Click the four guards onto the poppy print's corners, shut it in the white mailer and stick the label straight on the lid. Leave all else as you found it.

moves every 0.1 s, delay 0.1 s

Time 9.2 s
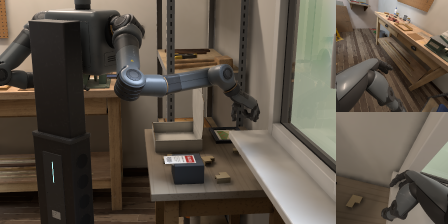C516 R575623667499596530599506485042t517507624i527586625m506544575r487540567e469578617 L382628796539568562592470475096t517513622i529394624m506393625r482393621e326585697

B502500535
B501500527
R499500499 L501500500 B501500517
R499500498500501500500 B500500507
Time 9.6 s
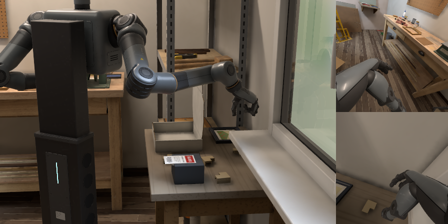C516 R577623682496596529600506494042t517507624i527586625m506544575r487540567e476578623 L374628794533568565594470483096t517513622i529394623m506393625r482393621e326585691

hold
hold
hold
hold
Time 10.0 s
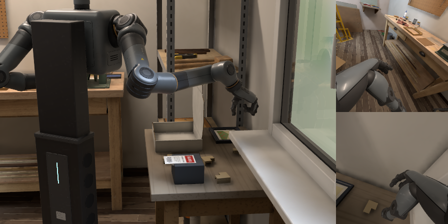C516 R577623682497596529600506493042t517507624i527586625m506544575r487540567e476578623 L374628794533568565594470483096t517513622i529394623m506393625r482393621e326586690

L500500501
hold
hold
R506511505498504502500
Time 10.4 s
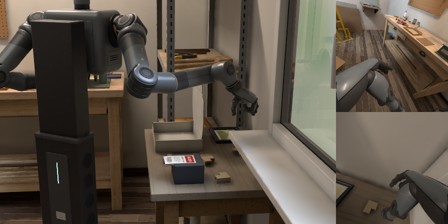C516 R577623682497596529600506493042t517507624i527586625m506544575r487540567e476578623 L374628794533568565594470483096t517513622i529394623m506393625r482393621e326586691

R512524511496508504500
R517539515496511504500
R518550515497511502500
R509555507499503498500e502520519
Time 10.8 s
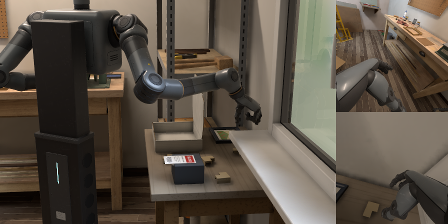C516 R582636686495597526598510480042t517507624i527586625m506544575r487540567e482584629 L374628794533568565594470483096t517513622i529394623m506393625r482393621e326586691

R498554497502493494500e488512507
R489540492504489495500e485503497
R486524491504490498500e489495492
R491511495e494495493
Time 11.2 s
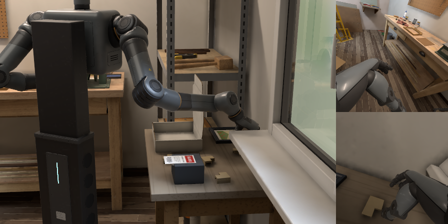C516 R581657685497596529599506491042t517507624i527586625m506544575r487540567e480589633 L374628794533568565594470483096t517513622i529394623m506393625r482393621e326586691

Re498498497
hold
hold
R499506505500499500500t500502500i500496500
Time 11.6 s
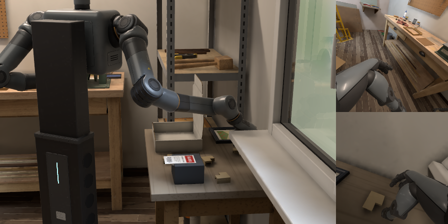C516 R580658685497596529600506492042t517507624i527586625m506544575r487540567e479589632 L374628794533568565594470483096t517513622i529394623m506393625r482393621e326586691

R499513511t500507500i499491500
R499518514500499500500t500511500i499487500
R499519512t500510500i499488500
R499518507t500508500i499488500
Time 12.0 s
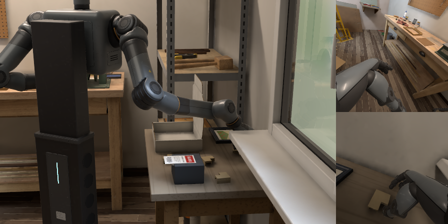C516 R580665690496596529600506494026t517516624i526573625m506544575r487540567e480593637 L374628794533568565594470483096t517513622i529394623m506393625r482393621e326586691

R500514502t500507500i499489500
R499507500t500508500i499488500
Rt500510500i499492500
R500500500t500502500i500497499
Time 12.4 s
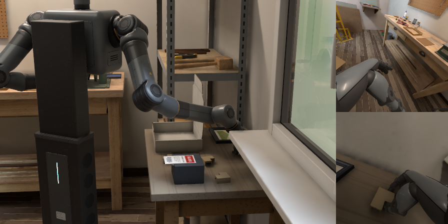C516 R579668691497596529600506494016t516522624i525564626m506544575r487540567e480595639 L374628794533568565594470483096t517513622i529394623m506393625r482393621e326586691

Rt501508498i499491496m500500498r500500498
Rt502514496i499485494m500500497r500500497
Rt502517496i499485494
R500500500t503519495i499483494m500500497r500500497
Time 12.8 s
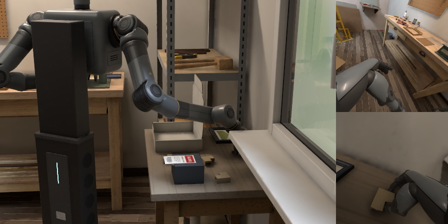C516 R580668691496596529600506494014t516522623i525563625m506544572r487540564e480595639 L374628794533568565594470483096t517513622i529394623m506393625r482393621e326586691

Rt503518496m500500497r500500497
Rt504518496m500500497
Rm500500497r500500497
hold
Rm500500497r500501497
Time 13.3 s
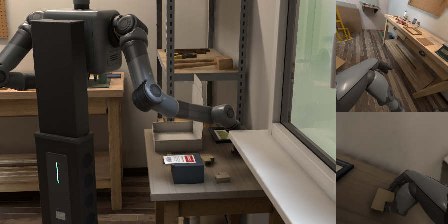C516 R579668691496596529600506494014t515523623i525563625m506544569r487540561e480595639 L374628794533568565594470483096t517513622i529394623m506393625r482393621e326586691

R500499501500499499500
R501490505502496498500t505518496m500500497r500501498
R503483511504492496500
R506485520507486493500
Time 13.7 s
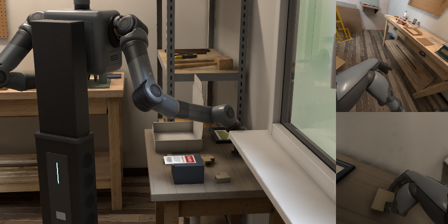C516 R580665692497595531600503498014t515523623i525563625m506544565r487541557e481593637 L374628794533568565594470483096t517513622i529394623m506393625r482393621e326586691

R507492529509480490500m500501499r500501499
R506493536511477490500
R504492540511476491500
R500488543511476492500
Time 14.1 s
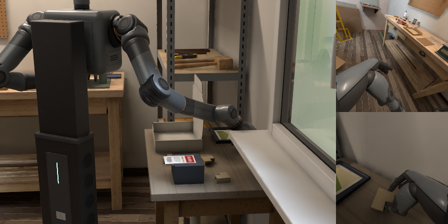C516 R582662704499591541597490524014t516523623i525563625m506545564r487542557e489587634 L374628794533568565594470483096t517513622i529394623m506393625r482393621e326586691

R495484546512476494500
R491481548511476496500e565447526
R490480550509476498500e553460537
R487482555505474499500
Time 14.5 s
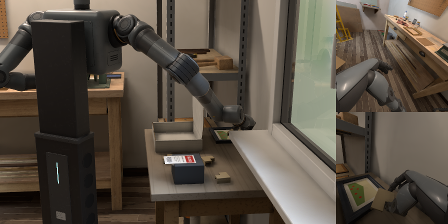C516 R580654728488583555578473557015t516523623i525563625m506545564r486542556e520564644 L374628794533568565594470483096t517513622i529394623m506393625r482393621e326586691

R485485557500473499500
R485490556495474499500
R484495556491475499500e520500549
R482499557488476498500e515505552
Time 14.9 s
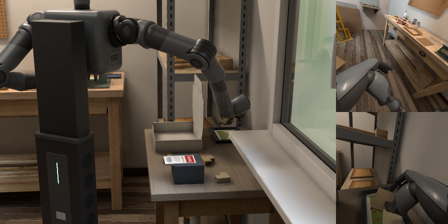C516 R573649753469584545549474583015t516523623i525563625m506545564r486542556e533560664 L374628794533568565594470483096t517513622i529394623m506393625r482393621e326586691

R480503557485477496500e513503559
R481505556483480493500
R482507552483484491500
R486505541486489491500
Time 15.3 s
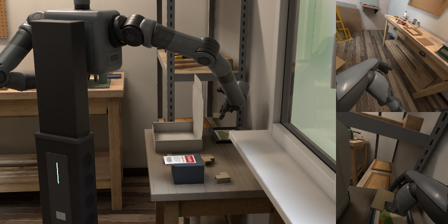C516 R566651773464592517521491597015t516523623i525563625m506545564r486542556e537560684 L374628794533568565594470483096t517513622i529394623m506393625r482393621e326586691

R490503527490493493500t505518496i498482494
R495501513495497496500
hold
R500500499500500499500
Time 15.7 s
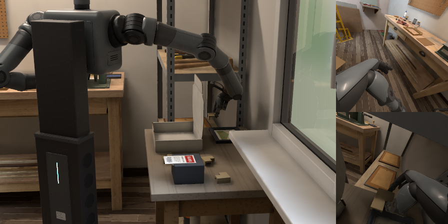C516 R562653786473596498510505599015t517523623i525563625m506545564r486542556e537558700 L374628794533568565594470484096t517513622i529394623m506393625r482393621e326586691

hold
hold
hold
hold
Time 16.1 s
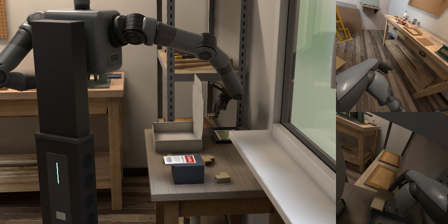C516 R562653785474596498510505599015t517523624i525563625m506545564r486542556e537558700 L374628794533568565594470483096t517513622i529394623m506393625r482393621e326586691

R497509495501498501500
R495518490501497501500
R495522490501497501500
R497521493501498501500
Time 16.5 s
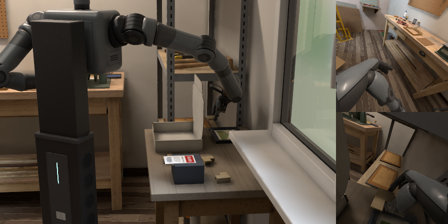C516 R560658783473596498507504600015t517523624i525563625m506545564r486542556e536563699 L374628794533568565594470483096t517513622i529394623m506393625r482393621e326586691

R498519497
R500515499
R502508498
R504502496
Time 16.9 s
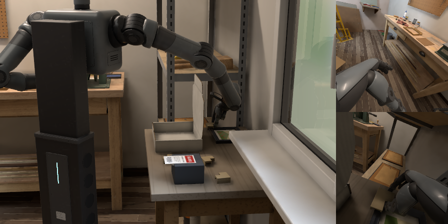C516 R559666781472596498505504600015t517523624i525563625m506545564r486542556e533569701 L374628794533568565594470483096t517513622i529394623m506393625r482393621e326586691

R505500496
R505500496
R503501498
R501503500
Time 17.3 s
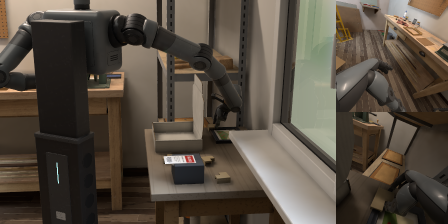C516 R562666780472596498506504600015t517523624i525563625m506545564r486542556e533569701 L374628794533568565594470483096t517513622i529394623m506393625r482393621e326586691

R500504500
R499504500
R500504500
R500504500
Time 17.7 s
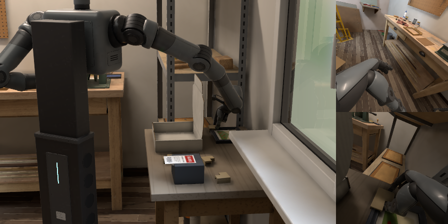C516 R562668780472596498505504600015t517523624i525563625m506545564r486542556e532570701 L374628794533568565594470483096t517513622i529394623m506393625r482393621e326586691

hold
hold
R500503500500499500500
hold
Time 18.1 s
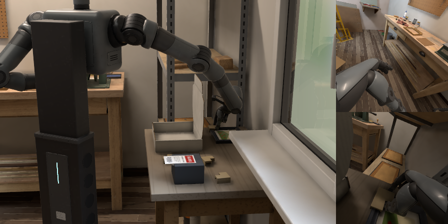C516 R562668780472596498505504600015t517523624i525563625m506545564r486542556e532571702 L374628794533568565594470483096t517513622i529394623m506393625r482393621e326586691

hold
R500501500t503513497i499486495
R500500500t501505500i500495499
Rt500499500i500501500
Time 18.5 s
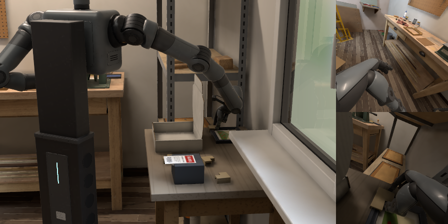C516 R562668780472596498505504600016t517522624i525563625m506545564r486542556e532571702 L374628794533568565594470483096t517513622i529394623m506393625r482393621e326586691

Rt500499500i500501500
R500501500500501500500t500499500i500502500
R500500501t500498500i500502500
R499495501t500495500i500507500m500500502r500499502
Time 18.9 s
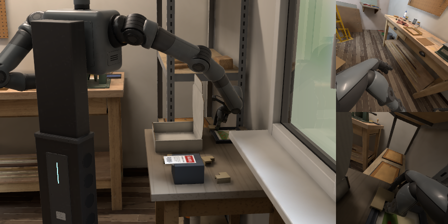C516 R562668780472596498505504600019t517520624i525565626m506545564r486542556e532571702 L374628794533568565594470483096t517513622i529394623m506393625r482393621e326586691

R499489501t500493500i501511500m500499505r500499505
R497487502t500496500i501508500m500498507r500499505
R493489504t500499500m500499507r500499506
R490495507t500502500m500500506r500499505
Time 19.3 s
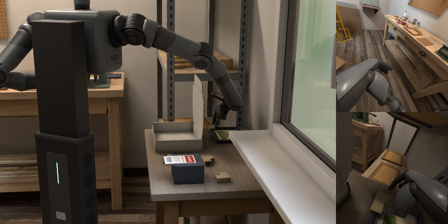C516 R560664781472596498506503600028t517515624i526575626m506543571r487541562e534566700 L374628794533568565594470483096t517513622i529394623m506393625r482393621e326586691

R489500509t500503500r500499504
R492504507
R496506503m500500501r500500501
R499507500r500500501
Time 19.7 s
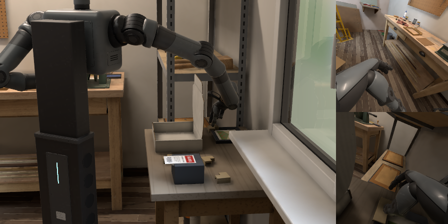C516 R557664784472596498506504600027t517516624i526575626m506544574r487540566e534567701 L374628794533568565594470483096t517513622i529394623m506393625r482393621e326586691

R498509500
R498510499
R499510499500499501500t500503500
hold
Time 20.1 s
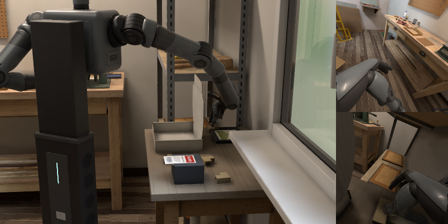C516 R557664784472596497505504600027t517516624i526575626m506543575r487540567e533567702 L374628794533568565594470483096t517513622i529394623m506393625r482393621e326586691

hold
R499497496t499502500i500502500
R500487490500501501500t499495500i501508500
R507482475497504503500t499490500i501511500
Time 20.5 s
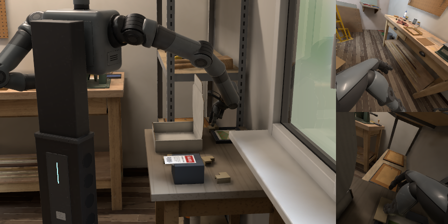C516 R557662782471596497506505600028t517516624i526578626m506543575r487540567e535564699 L374628794533568565594470483096t517513622i529394623m506393625r482393621e326586691

R509483457494507504500t500490500
R508480446493512503500
R506477443493516501500
R505474443493518500500
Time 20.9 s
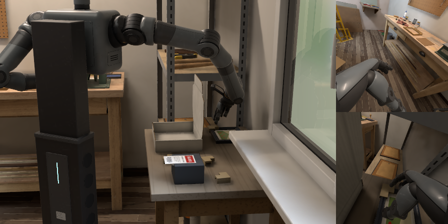C516 R560653761467594493523515596042t517507624i527586626m506543575r487540567e539548683 L374628794533568565594470483096t517513622i529394623m506393625r482393621e326586691

R503472445494519501500
R501470446494520500500
R500469447494521500500
R499469447494521500500
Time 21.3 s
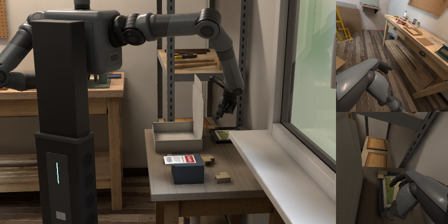C516 R561640737466594495551523583042t517506624i527586626m506543575r487540567e534527665 L374628794533568565594470483096t517513622i529394623m506393625r482393621e326586691

R497470446493521499500
R494474445492521499500
R491480444492521498500
R488489449491519498500
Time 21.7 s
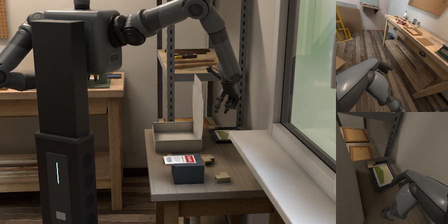C516 R558629712467594496575529559042t517506624i527586626m506543575r487540567e522509654 L374628794533568565594470483096t517513622i529394623m506393625r482393621e326586691

R485497456491517498500
R483504460490515497500
R480511465490513497500
R476516467490511497500
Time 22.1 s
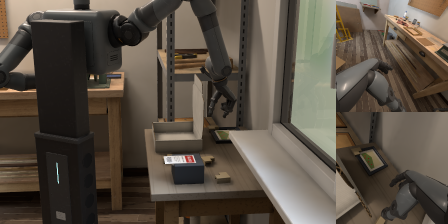C516 R550630694470595490588532535042t517506624i527586626m506543575r487540567e518497662 L374628794533568565594470483096t517513622i529394623m506393625r482393621e326586691

R474522469490510496500e510500528
R470530471489510495500
R465537471489509494500
R461540473489508493500
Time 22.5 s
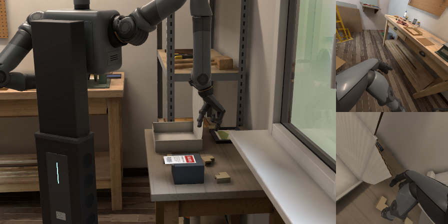C516 R537642682474595480594529517042t517506624i527586626m506543575r487540567e525502671 L374628794533568565594470484096t517513622i529394623m506393625r482393621e326586691

R458540476491509492500
R453535479494510489500
R450528485499510487500
R447516494506512486500
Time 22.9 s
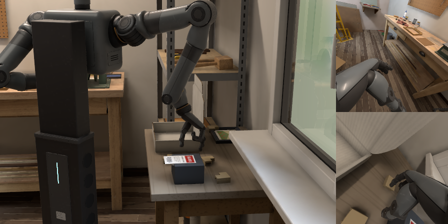C516 R518657673485596476599515500042t517506624i527586626m506543575r487540567e527531649 L374628794533568565594470483096t517513622i529394623m506393625r482393621e326586691

R450504501510513486500
R464495507511510489500
R479493508510506493500
R491496504506503497500
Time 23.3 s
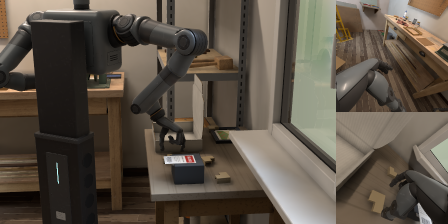C516 R502657676499600491599500486042t517506624i527586626m506543575r487540567e518547635 L374628794533568565594470483096t517513622i529394623m506393625r482393621e326586691

hold
hold
hold
R501507507t500504500i500499500
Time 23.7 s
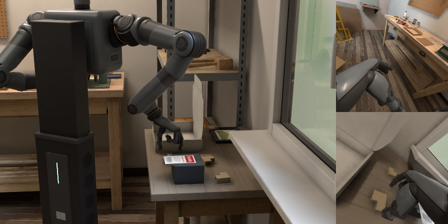C516 R501657676500600493599499485042t517506624i527586626m506543575r487540567e517548634 L374628794533568565594470483096t517513622i529394623m506393625r482393621e326586691

R501514513t500509500i499493500
R502519513499500499500t500511500i499491500
R502521511t500510500i499491500e494526501
R501519507t500508500i499489500
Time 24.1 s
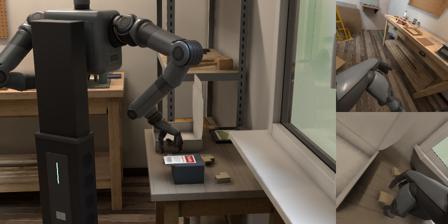C516 R502664681501600492599498485027t517517624i526578626m506543575r487540567e514558634 L374628794533568565594470483096t517513622i529394623m506393625r482393621e326586691

R500515503t500507500i499486500
R500508501t500508500i499486499
Rt500510500i499487499
Rt500500499i500496499
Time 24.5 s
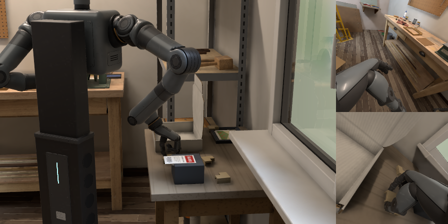C516 R502668682501600492599498485015t516523624i525565626m506543575r487540567e513562634 L374628794533568565594470483096t517513622i529394623m506393625r482393621e326586691

Rt501506498i499491497m500500499r500500499
Rt502513496i499485494m500500497r500500497
Rt503519496i499483494
Rm500500497r500500497
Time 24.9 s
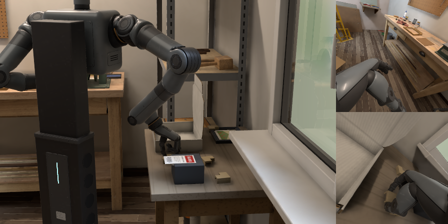C516 R502668682501600492599498485014t516523623i525563625m506544573r487540565e513562634 L374628794533568565594470483096t517513622i529394623m506393625r482393621e326586691

Rm500500497r500500497
Ri499483494m500500497r500500497
Rm500500497r500500497
hold
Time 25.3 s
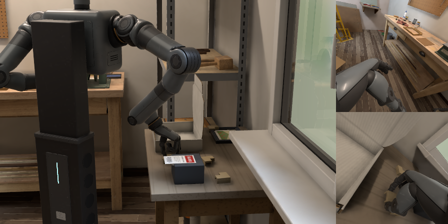C516 R502668682501600492599498485014t516523624i525563625m506544569r487540561e513562634 L374628794533568565594470483096t517513622i529394623m506393625r482393621e326586691

Rt503518495m500500497r500501497
R501498499500500501500
R507490498498498504500m500500497r500501498
R514483496495495508500
R523485493491492514500t504517496m500501498r500501499
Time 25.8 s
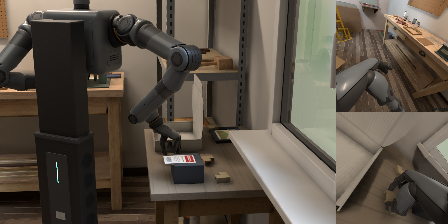C516 R504666681498600491599501486013t515524623i525563625m506544566r487541558e515558635 L374628794533568565594470483096t517513622i529394623m506393625r482393621e326586691

R531490491489489519500
R537491492489487521500
R541487495491485520500
R545479499495482519500
